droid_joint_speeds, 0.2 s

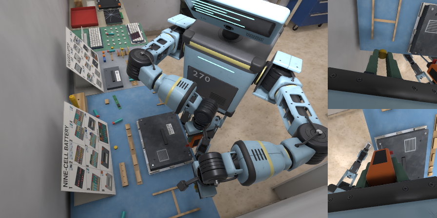R joints 112 1 -99 96 -81 81 42, 361 74 248, 1 -1 -100, 78 -63 2, 42. L joints 113 30 -104 81 102 -83 2, 540 180 263, 0 -1 -100, -73 -69 0, 18. Torso joints 502. Base. Camera 776 146 988, -51 -30 -81, -56 83 5

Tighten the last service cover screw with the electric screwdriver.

[-0.02, -0.05, -0.03, 0.02, 0.00, -0.06, 0.08, 0.73, -0.03, 0.00, -0.01, -0.01, 0.00, 0.02, -0.01, 1.00, 0.007, 0.000, 0.000, 0.00]
